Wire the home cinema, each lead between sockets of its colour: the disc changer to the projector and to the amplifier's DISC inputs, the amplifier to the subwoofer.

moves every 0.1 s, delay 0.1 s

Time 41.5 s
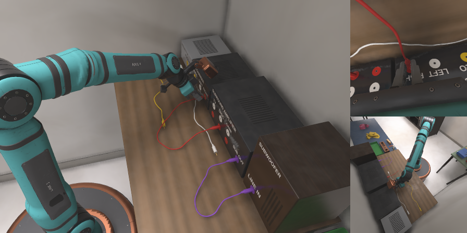C547 R527691459558580515475500597012

R510499502
R511499503
hold
hold
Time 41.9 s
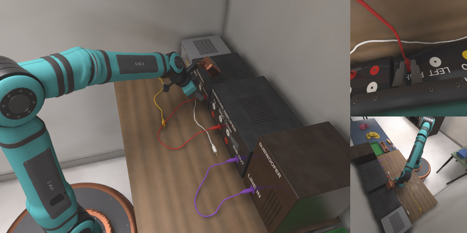C547 R529691459557581514475500597012

hold
R503499500
R500499500501500498510
hold
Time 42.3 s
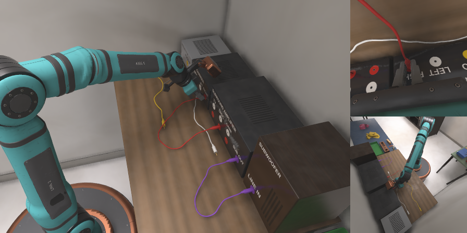C547 R530691459557581514475501597013

R498499499
hold
hold
hold
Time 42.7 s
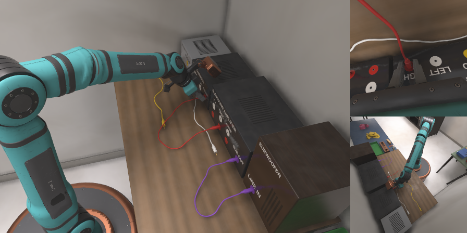C547 R530691459558580514475500597022

hold
R494489497
R490479495500501500500
R486470487501505500500
R487469479502511499500
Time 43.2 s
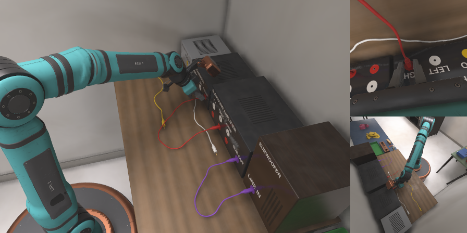C547 R529689459558580514475500597022

R492476472503517498500
R498485467503521497500
R503492464503524497500
R506496463503525497503
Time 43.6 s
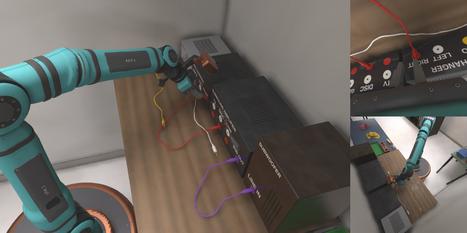C547 R526682452561579508489498599022

R507498462502525496500
R507499462502525496500
R507499462502525496500
R508499463502526496500
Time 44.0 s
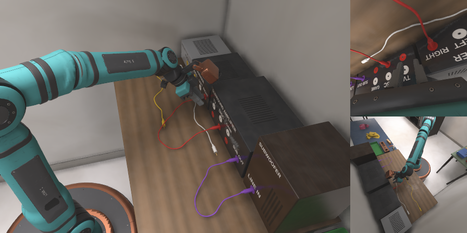C547 R528681441564577494515495599025

R508500463501526496500
R508500463501526495500
R507501462501526495500
R507501462500526495500
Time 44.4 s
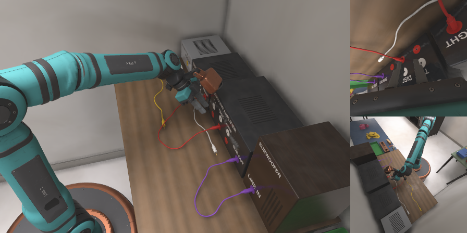C547 R530682430563574478541492591025

R507502462500526495500
R507503462500525496503
R507504462500525495500
R507505461499525496500
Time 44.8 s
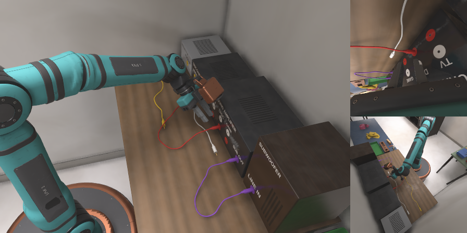C547 R532683419559571462563489577028

R507508461499526496500
R507511462499525496500
R506516467499520496500
R505519473499514497500
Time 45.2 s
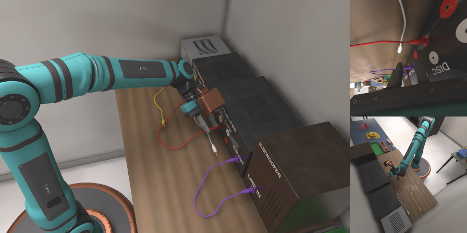C547 R535685407550569448580486558028

R503515482499508498500
hold
hold
hold
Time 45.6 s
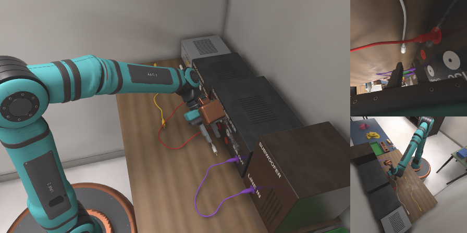C547 R536690400545567441587484548028

hold
R502507497500501500500
R503515495
R504522493500502501500
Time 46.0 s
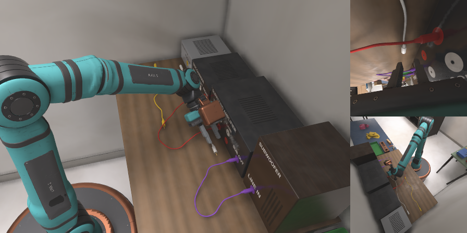C547 R536691400544567441587484547028

R503523494
R502521495
R501518497
R500512498
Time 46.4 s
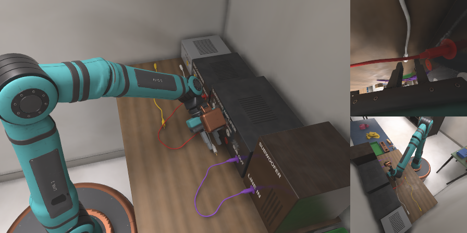C547 R538698398543567440588485546028

R499506499
hold
hold
R499499500500500500473
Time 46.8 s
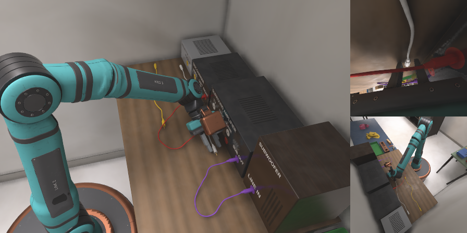C547 R538701398543567440588485546028

hold
hold
hold
hold
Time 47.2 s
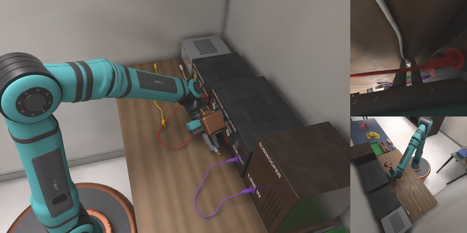C547 R538701398543567440588485546012

hold
R493489497
R484480493
R471474485500500501500
R460475477500500502500
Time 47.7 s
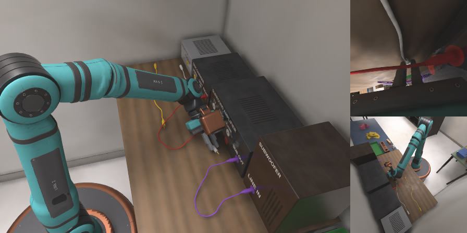C547 R536699398543567440588485546012

R453482470500500504500
R449490465500500505500
R448495462500500506500
R447497461499500506500
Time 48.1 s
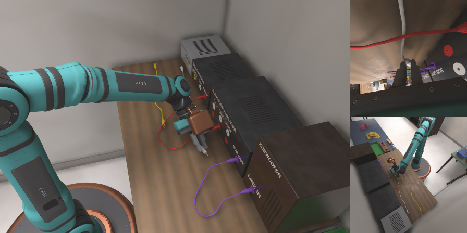C547 R524693391541569440588487546012

R447498460499500507500
R447498460499500507500
R447498460500500506500
R448498461500500506500
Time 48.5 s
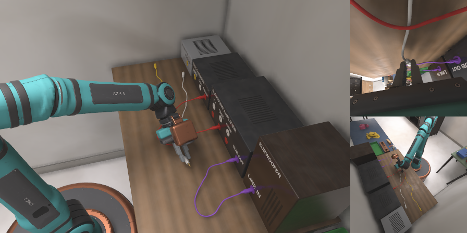C547 R508692379537571440588493546012

R453498465500500505500
R461499471500500505500
R474499481
R485499490
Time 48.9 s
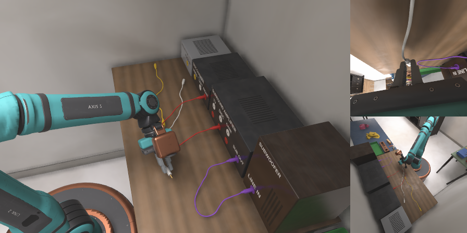C547 R493692368533573440588498547012

hold
hold
hold
hold
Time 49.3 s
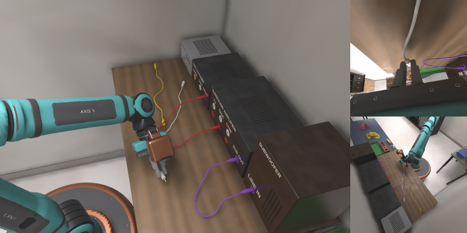C547 R489692366532573440589500546012

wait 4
R501490502499496500500
R503481504499492500500
R508473511499486499500
R513470517499481499500
R518471524499477499500
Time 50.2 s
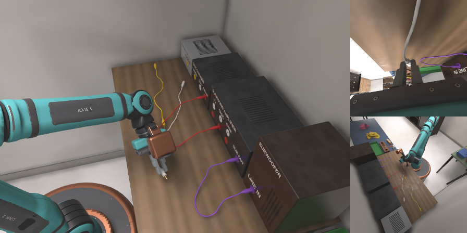C547 R490688367535573441585500552012

R522472528499475499500
R524475531500475499500
R525478534500474498500
R526480536500474498500
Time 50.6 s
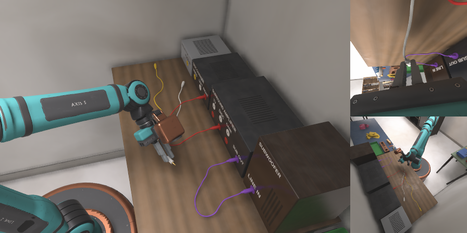C547 R497680374549572451570501571012

R525482537500474498500
R526483537500474498500
R526483538500474498500
R526484538500474498500
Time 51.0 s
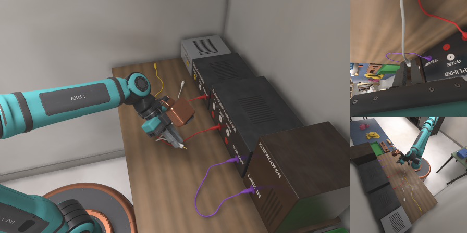C547 R505674385561571465549500587012

R526484539500474498500
R526485539500474498500
R525486538500474498500
R526488538500474498500
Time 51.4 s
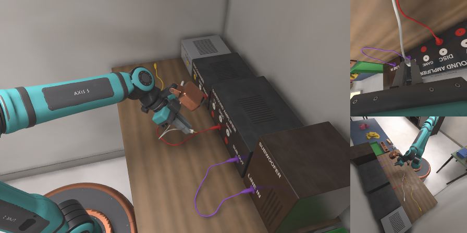C547 R513670397569570483524501597012

R526489537501474498500
R526493536501475499500
R526496534501476499500
R524502527501479499500
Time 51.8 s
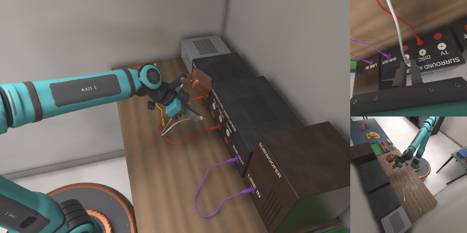C547 R521667408572569502497501600012

R521506520501483498500
R514506511501489499500
hold
hold
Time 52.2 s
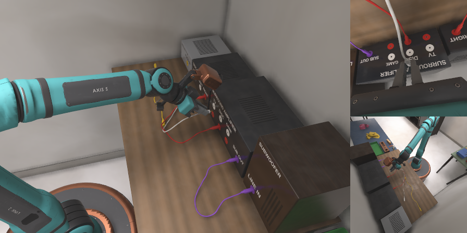C547 R529668415571568516478500597012

hold
hold
hold
hold
R500510500
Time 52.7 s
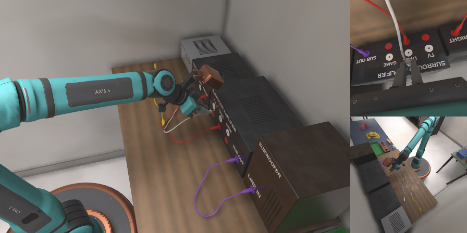C547 R529669416571568518476500597012

R501522501
R503532501
R505534501
R508527502
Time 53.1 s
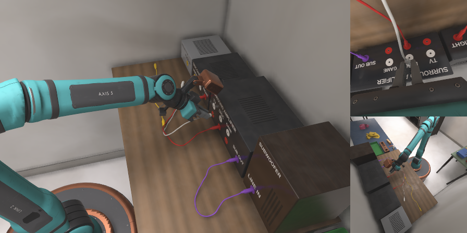C547 R530675416571568518476500597012

R511519503
R513510504
R514504504
R513500503
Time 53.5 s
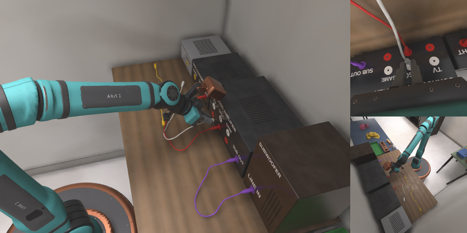C547 R534681417571569518476500597012

R512499503
R510499502
R510499502
R509499502500499499500
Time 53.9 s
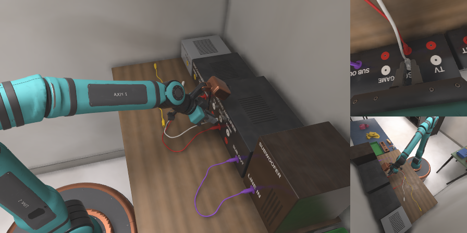C547 R537682418571569517476500597012

R510499503
R510499503
R510499503
R510499503
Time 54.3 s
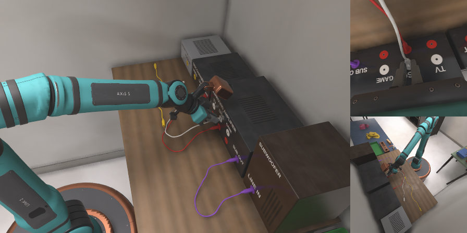C547 R539682418570569518475500597012

hold
hold
hold
R506499502
R507499502
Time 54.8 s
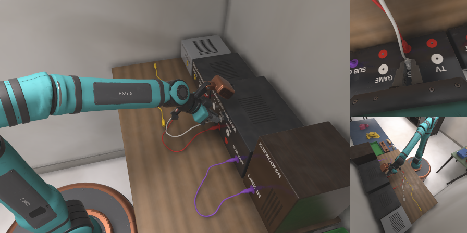C547 R540681418570569518475501597012

hold
hold
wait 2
R503499501
R501499500501500498510
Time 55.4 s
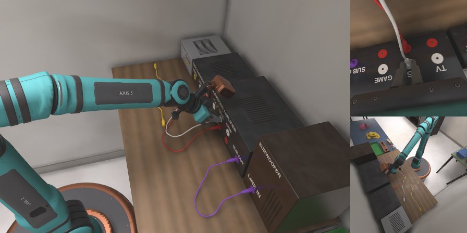C547 R540681419570569518475501597012

R500499500501500498509
hold
hold
hold
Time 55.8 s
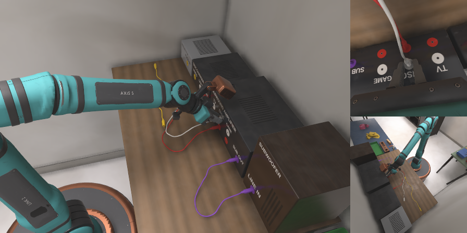C547 R541682419571568518475500597021

hold
hold
hold
hold
R494488498
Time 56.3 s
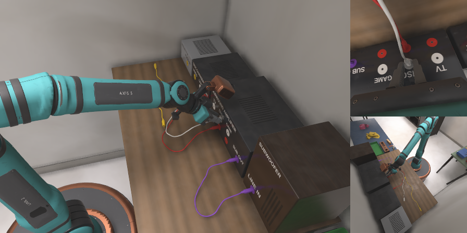C547 R541681419571568518475500597021

R488478499500499500500
R479471509500495501500
R472473522500489502500
R470483538499482502500
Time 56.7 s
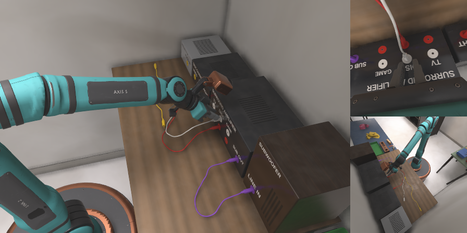C547 R537676420570568520473500596021

R472493550499478503500
R474501558499475503500
R476507561499474503500
R476509562499473503500
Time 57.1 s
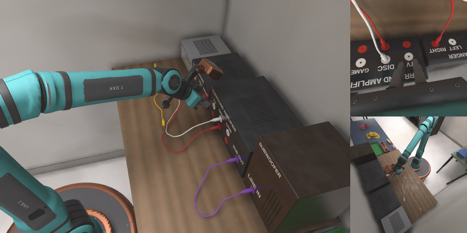C547 R529674434562571533453501588021

R477510562499473502500
R477510562499473502500
R477511562498473502500
R476511562498473502500
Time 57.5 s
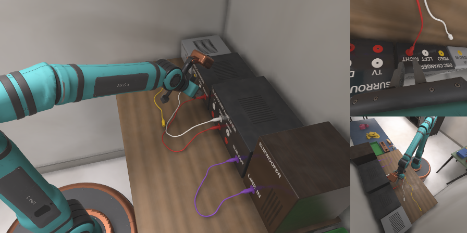C547 R523677453550573547430501572021

R476511562498473502500
R476512562498473502500
R477513562498473502500
R477518562498474502500
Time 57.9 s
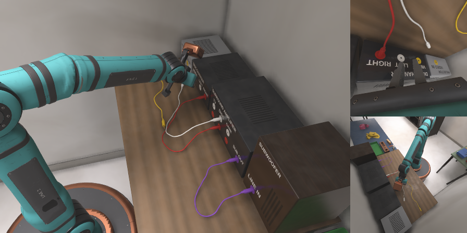C547 R516681472534575556413501550021

R478522560498475502500
R483526550498480502500
R489526537499486501500
R494519522
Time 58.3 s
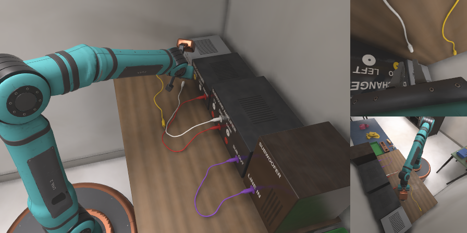C547 R511688489518578560404501528021

R497511510
hold
hold
hold
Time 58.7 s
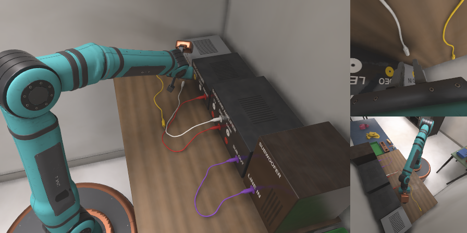C547 R510692493515578561403500523021

hold
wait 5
R500506501
R501514503
R501521504
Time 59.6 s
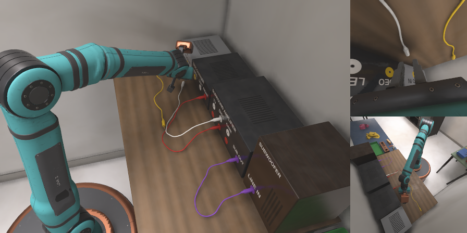C547 R510693494515578561403500523021

R501522504
R500520503
R499516501
R499511500
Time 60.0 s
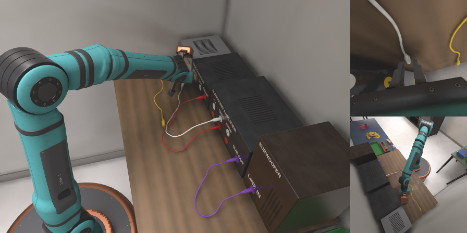C547 R510700495515578561403500523021

hold
hold
hold
R499499499500500500479
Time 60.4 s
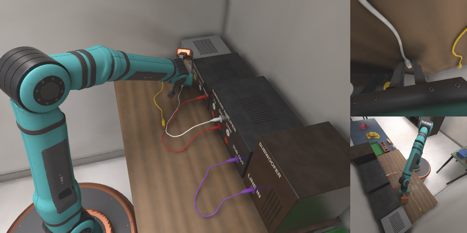C547 R510702495515577561403500523021

hold
hold
hold
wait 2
R500491498500504500500
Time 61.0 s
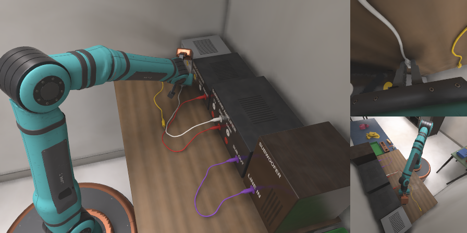C547 R510702495515577562403500523012

R501483497500508500500
R501473494500515500500
R501467490500519500500
R501464485500523500500
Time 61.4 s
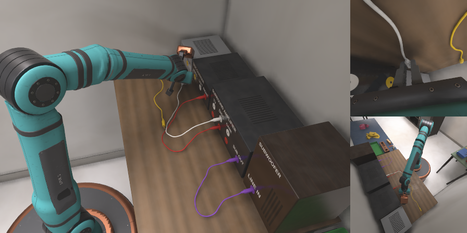C547 R511698494520578560405500532012

R501465482500525499500
R501467479500526499500
R500469478500526499500
R500470476500526500500
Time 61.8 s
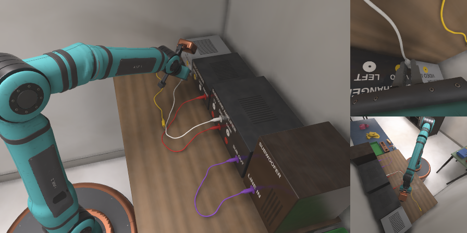C547 R511688489534578553416500555012

R500472474500527500500
R500473474500527500500
R501475474500527499500
R502477474500527499500
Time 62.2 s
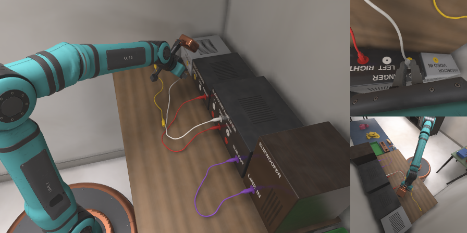C547 R511680482547578541434500575012

R503480475500526499500
R505484478500526499500
R508490481500525499500
R509498486500522500500
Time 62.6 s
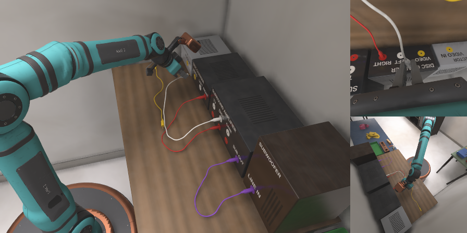C547 R512674475557578527457500590012

R510504491500518500500
hold
hold
hold
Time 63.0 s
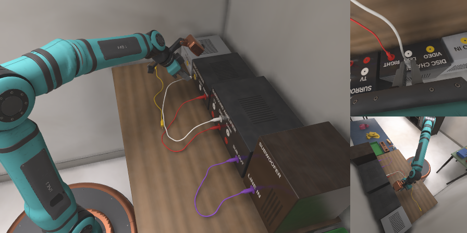C547 R515675472561578516474500597012

R500499499
hold
hold
hold
R500509499
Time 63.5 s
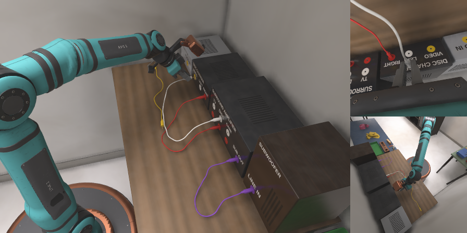C547 R515675472561578516475500597012

R501520499
R502531500
R503535500
R504533501
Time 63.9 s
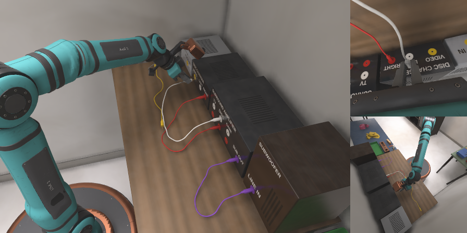C547 R516680472561578516475500597012

R505528501
R509519502
R512511502
R514504503
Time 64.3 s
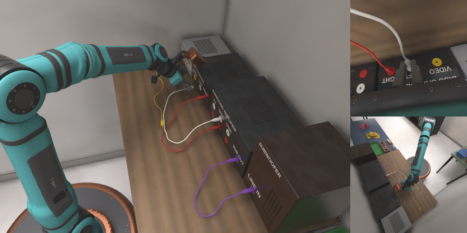C547 R518690473561578516475500597012

R513500502
R511499502
R510499502
R507499502
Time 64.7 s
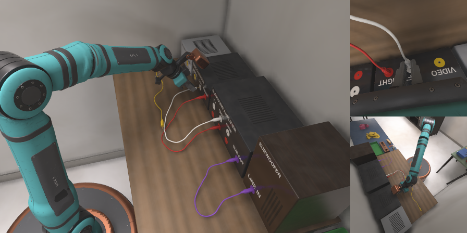C547 R522691473561578516475500597012

hold
hold
hold
R504499501
